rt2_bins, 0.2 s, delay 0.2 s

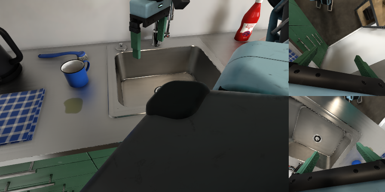R 368 -415 382, 3 1 -100, 2 100 1, 110. L 417 345 441, 0 0 -100, 0 100 0, 110. Camera 143 -65 608, 39 -56 -73, -82 -57 0

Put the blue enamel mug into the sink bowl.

0 130 112 108 135 110 117 0 128 128 128 128 128 128 0
